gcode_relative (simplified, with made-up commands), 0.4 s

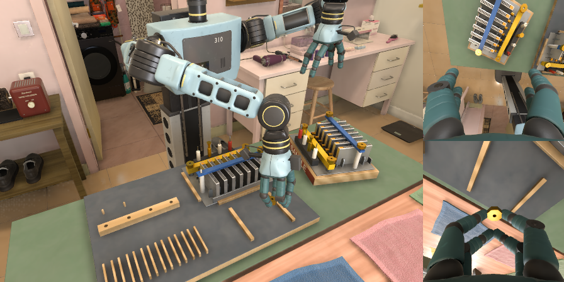R 636 -130 108, 24 -4 -97, -42 89 -14, 18, tips 19 -15 130, 19 19 131, -19 6 127, -19 -7 127. L 407 247 291, 0 0 -100, 0 -100 0, 112, tips 19 66 131, 19 -66 131, -19 -66 131, -19 66 131. Base. Camera 964 -510 607, -71 43 -56, 53 85 -3

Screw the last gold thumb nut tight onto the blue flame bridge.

T1 G91 G1 X-42.8 Y-6.5 Z5.5 A-9.3 B7.3 C42.1 S2.8
